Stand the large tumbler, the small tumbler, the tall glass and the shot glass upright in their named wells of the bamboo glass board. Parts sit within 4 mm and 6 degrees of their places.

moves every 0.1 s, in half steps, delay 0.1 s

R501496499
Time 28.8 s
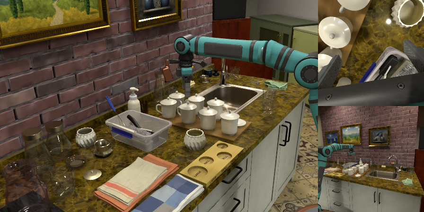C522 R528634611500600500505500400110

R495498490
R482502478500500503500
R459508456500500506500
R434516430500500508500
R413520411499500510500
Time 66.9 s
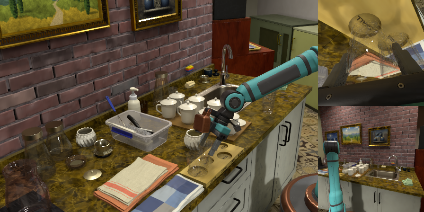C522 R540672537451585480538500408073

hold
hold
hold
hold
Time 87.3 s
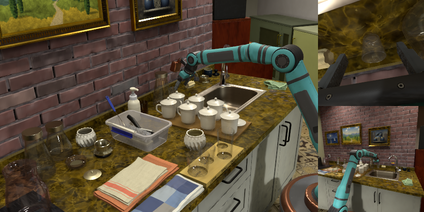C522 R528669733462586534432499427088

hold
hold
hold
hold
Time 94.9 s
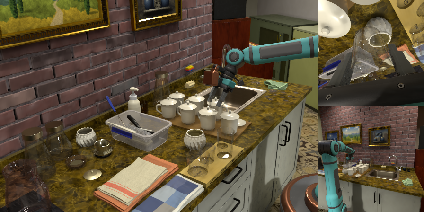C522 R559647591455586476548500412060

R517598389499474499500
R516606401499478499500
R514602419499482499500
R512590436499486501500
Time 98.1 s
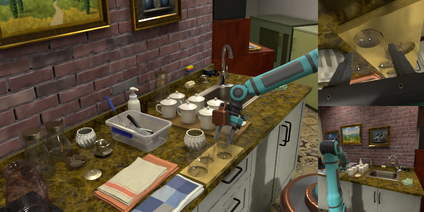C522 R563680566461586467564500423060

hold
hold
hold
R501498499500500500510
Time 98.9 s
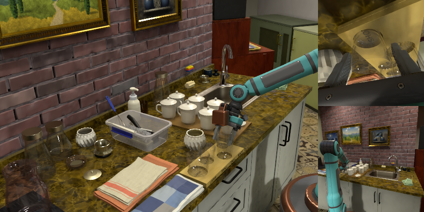C522 R563680566461586467564500423070

R504482504
R509464508
R518434513
R528410523500500500540
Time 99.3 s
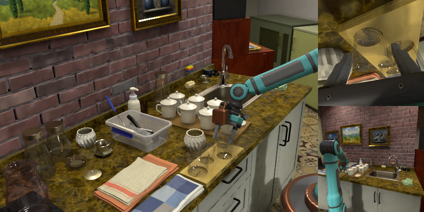C522 R564677567461586467564500423070

R544398534
R559398548
R573408560
R579416565
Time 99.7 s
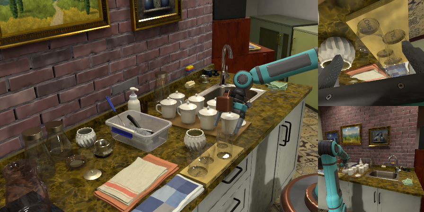C522 R570662572461586467564500423110

R580426566
R576438560
R559452548
R543468533
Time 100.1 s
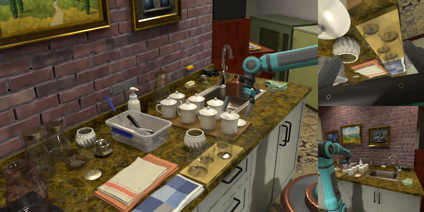C522 R582650583460586467564500423110

R524482519
hold
R506496503
hold
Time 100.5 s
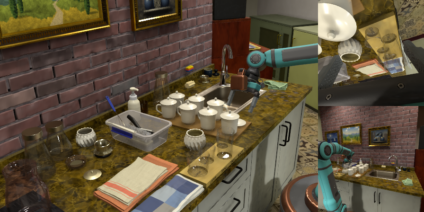C522 R586647586461586467564500423110

hold
hold
hold
hold
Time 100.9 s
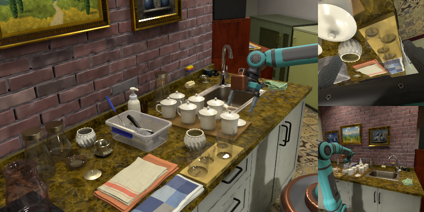C522 R586647586461586467564500423110

hold
hold
hold
hold
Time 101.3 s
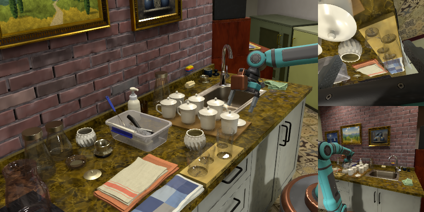C522 R586647586461586467564500423110

hold
hold
hold
hold
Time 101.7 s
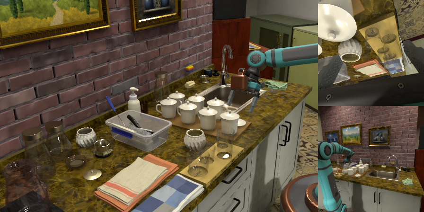C522 R586647586461586467564500423110

hold
hold
hold
hold
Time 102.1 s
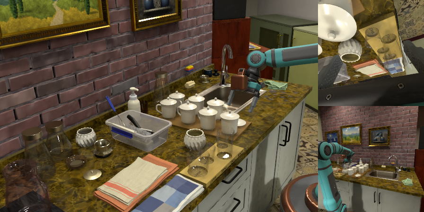C522 R586647586461586467564500423110

done
